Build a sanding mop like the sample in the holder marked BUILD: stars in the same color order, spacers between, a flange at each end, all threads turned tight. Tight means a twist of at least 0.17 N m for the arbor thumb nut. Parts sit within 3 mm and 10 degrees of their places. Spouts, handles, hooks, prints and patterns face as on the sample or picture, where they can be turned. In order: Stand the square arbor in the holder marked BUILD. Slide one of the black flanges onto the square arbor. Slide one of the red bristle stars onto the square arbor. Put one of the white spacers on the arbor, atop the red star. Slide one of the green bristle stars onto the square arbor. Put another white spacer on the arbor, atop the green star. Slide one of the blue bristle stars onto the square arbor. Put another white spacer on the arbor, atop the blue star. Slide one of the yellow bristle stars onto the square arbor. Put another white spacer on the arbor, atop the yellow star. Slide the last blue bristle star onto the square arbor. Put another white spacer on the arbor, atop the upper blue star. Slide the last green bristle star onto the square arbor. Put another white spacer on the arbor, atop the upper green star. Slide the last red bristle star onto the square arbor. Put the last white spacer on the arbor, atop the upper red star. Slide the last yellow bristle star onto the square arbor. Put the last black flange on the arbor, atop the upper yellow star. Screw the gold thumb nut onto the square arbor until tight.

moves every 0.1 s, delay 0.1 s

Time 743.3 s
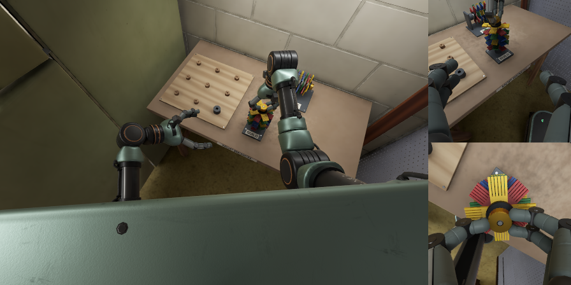C565 R548662365499600500600501509022t500480629i512519631m488518630e554613286 L487648334580547537538509408114t500566646i512436647m488435646e447624232 E496566

R500499500500555500500
R500499500501555500500
R500499500501556500500
R501499499500553500500t500506498i500494497m500495498
R501499499500532501500t500502499i500498499m500498499
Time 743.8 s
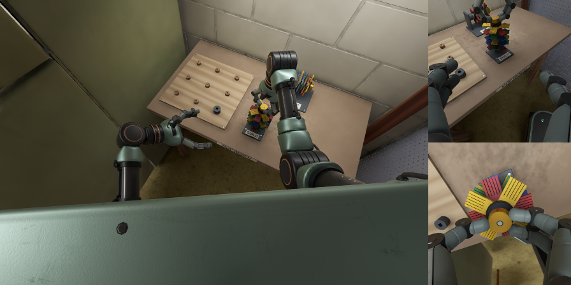C565 R548663365500600501567501426022t500480629i512519631m488518630e554613285 L487648334580547537538509408114t500566646i512436647m488435646e447624233 E496566

R501499499500507500500t500499500i500501500m500501500
R500499499500478500500t500498500i500502500m500502500
R499499499500456500500t500497500i500503500m500504500
R500499499500446500500t500496500i500504500m500504500
R500499498500446500500t500497500i500503500
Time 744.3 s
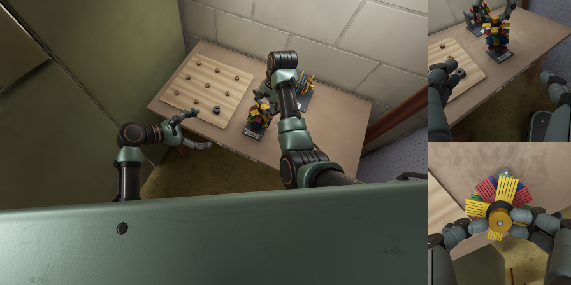C565 R548663365500600500563501423026t500477629i512521631m488520630e554613286 L487648334580547537538509408114t500566646i512436647m488435646e447624232 E496566

R500499498500445500500m500503500
R499499498500445500500
R499498499500445500500
R500499498500444500500
R500499498500445500500
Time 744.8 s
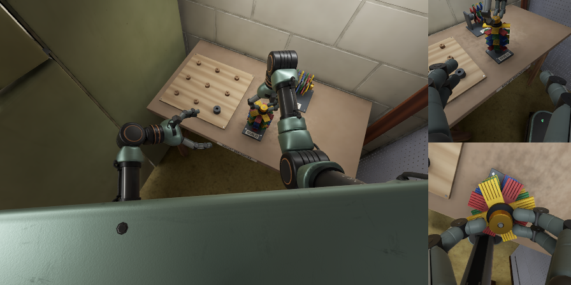C565 R548662365499600500599501513033t500474629i512524631m488524630e554613286 L487648334580547537538509408114t500566646i512436647m488435646e447624232 E496566

R500499498500445500500
R500499499500445500500
R501499499500445500500
R501499499500444500500
R501499499500446500500
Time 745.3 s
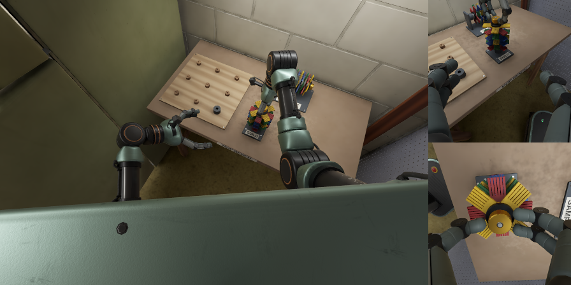C565 R548662364500600499539501592033t500474629i512524631m488524630e554613286 L487648334580547537538509408114t500566646i512436647m488435646e447624232 E496566

R500499499500444500500
R500499499500445500500
R500499499500445500500
R501499499500445500500
R501499499500445500500
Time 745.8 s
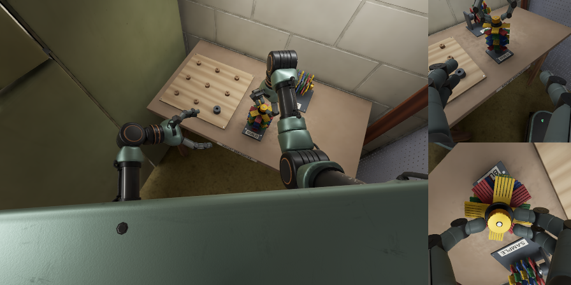C565 R548662364500600499442501582033t500474629i512524631m488524630e554613286 L487648334580547537538509408114t500566646i512436647m488435646e447624232 E496566

R500499500500445500500
R500499500500445500500
R500499500500445500500
R500499499500446500500
R500499499500444500500
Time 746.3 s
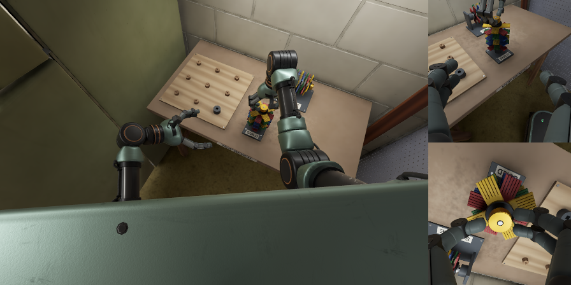C565 R548662365501600500400501494033t500474629i512524631m488524630e554613286 L487648334580547537538509408114t500566646i512436647m488435646e447624232 E496566

R500499499500444500500
R499499499501444500500t500506500i500496500m500496500
R499499499501444500500t500507500i500495500m500495500
R499499499500449500500i500495500
R500498499500467500500i500496500m500496500
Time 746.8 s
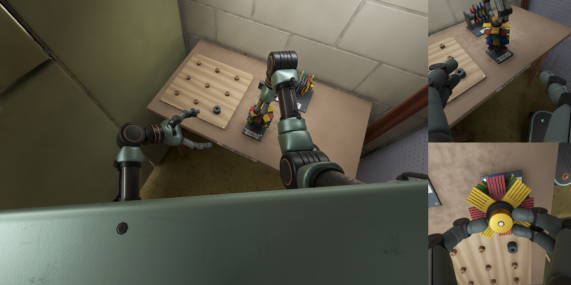C565 R548663365500600501445501417029t500477629i512523631m488523630e554613285 L487648334580547537538509408114t500566646i512436647m488435646e447624232 E496566

R500498499500487500500t500500499i500497499m500498499
R500499499t500508495i500491496m500492496
Rt500515490i500486492m500487493
Rm500487493
Rt500515492i500486493m500486494
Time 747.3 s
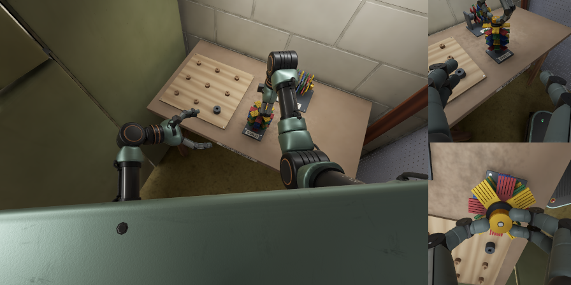C565 R548663365500600500481500402022t500480629i512519631m488519630e554613285 L487648334580547537538509408114t500566646i512436647m488435646e447624232 E496566

R500498500501504500500t500513493i500487494m500487494
R500498500501523500500t500512494i500488495m500488495
R500498499500543500500t500511494i500489495m500489495
R500499499500553500500i500490495
R500499499500555500500t500509495m500490496
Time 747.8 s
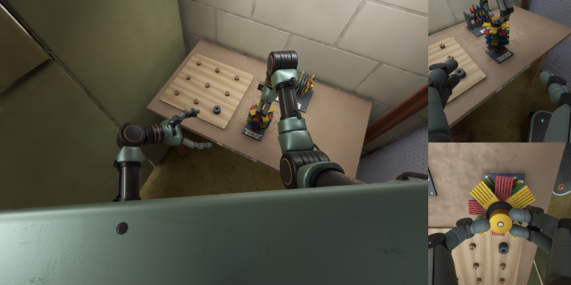C565 R548663365500600500450500413022t500480629i512519631m488519631e554613286 L487648334580547537538509408114t500566646i512436647m488435646e447624232 E496566

R501499498500555500500i500491496m500491496
R501499498500555500500t500508496
R500499498500555499500i500492496m500492496
R500499499500556499500
R500499499500555500500
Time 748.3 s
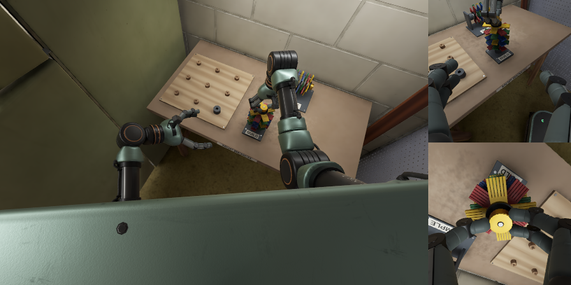C565 R548663365501600500400501498022t500480629i512519631m488519631e554613286 L487648334580547537538509408114t500566646i512436647m488435646e447624232 E496566

R500499498500556500500
R500499498500556500500t500507496
R499499499500556500500
R499499499500555500500
R499499499500555500500
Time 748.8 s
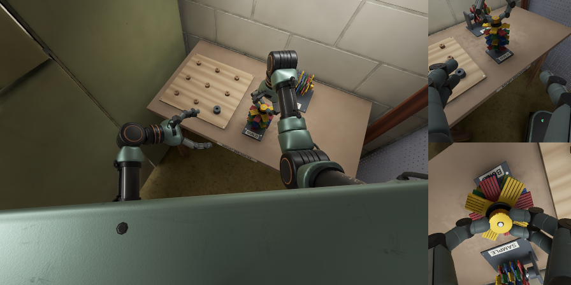C565 R548663364500600499446501584022t500480629i512519631m488519630e554613286 L487648334580547537538509408114t500566646i512436647m488435646e447624232 E496566

R499499499500556500500
R500499499500555500500
R500499499500556500500
R499498499500556500500
R499498499500556500500
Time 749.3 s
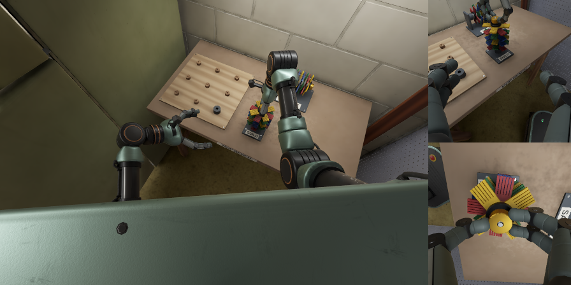C565 R548663365500600499534501594022t500480629i512519631m488519630e554613286 L487648334580547537538509408114t500566646i512436647m488435646e447624232 E496566

R499499499500556500500
R499499499500555500500
R499499499500556500500
R500499500500556500500
R500499500500555500500
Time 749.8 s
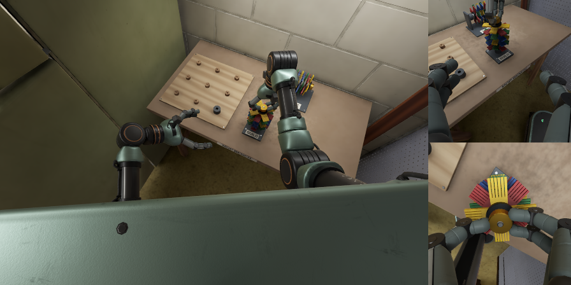C565 R548663365499600500598501518022t500480629i512519631m488519630e554613286 L487648334580547537538509408114t500566646i512436647m488435646e447624232 E496566

R500499500501556500500
R500499499501555500500
R500499499500556501500
R500499500500552501500t500507497i500494497m500494497
R500498500500533500500t500502499i500498499m500498499
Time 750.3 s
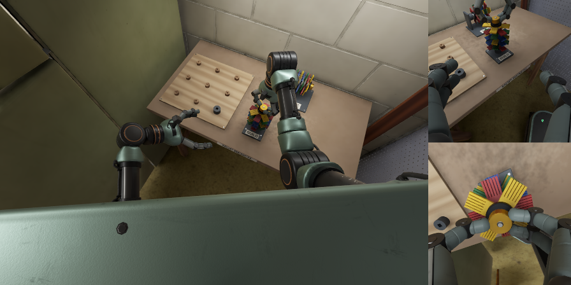C565 R548663365500600500559501419022t500480629i512518631m488519630e554613286 L487648334580547537538509408114t500566646i512436647m488435646e447624233 E496566

R500498500500506500500t500499500i500501500m500501500
R500499499501477500500t500498500i500502500m500502500
R500499498501456500500t500496500i500503500m500503500
R499499498500447500500t500496500i500504500m500504500
R499499499500444500500
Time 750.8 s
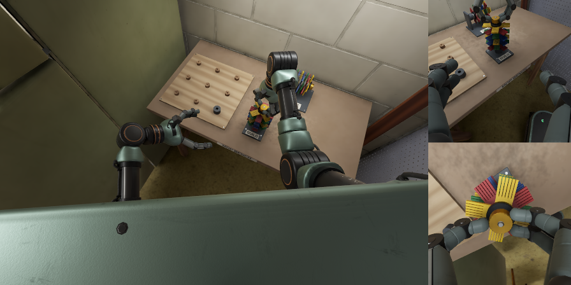C566 R548663365500600501555501416025t500478629i512520631m488520630e554613285 L487648334580547537538509408114t500566646i512436647m488435646e447624232 E496566

R500499499500444500500
R500499498500444500500
R500499498500444500500
R500499498500444500500
R500499498500444500500
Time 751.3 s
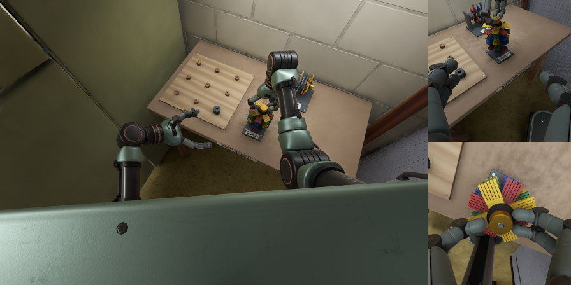C566 R548663365499600500599501512032t500475629i512524631m488524630e554613286 L487648334580547537538509408114t500566646i512436647m488435646e447624232 E496566

R500499498500445500500
R500499498500444500500
R500499499500446500500
R501499499501445500500
R501499499501444500500
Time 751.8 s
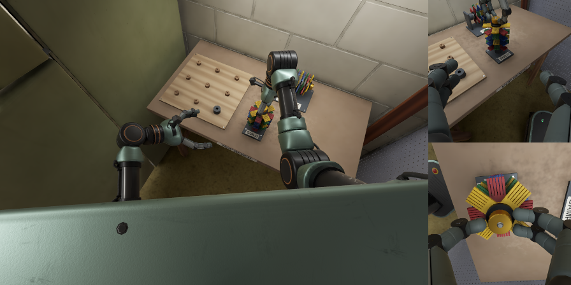C565 R548663364500600499541501591032t500475629i512524631m488524630e554613286 L487648334580547537538509408114t500566646i512436647m488435646e447624232 E496566

R501499499500444500500
R500498499500444500500
R500499499500445500500
R500499499500444500500
R500499500500445500500
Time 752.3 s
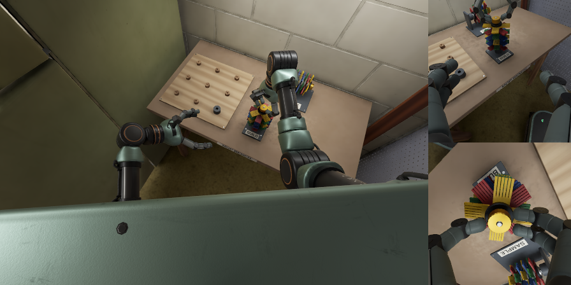C565 R548663364500600499442501582032t500475629i512524631m488524630e554613286 L487648334580547537538509408114t500566646i512436647m488435646e447624232 E496566

R501499500500444500500
R501499499500445499500
R500499499501445499500
R499499499500444500500
R500499500500445500500
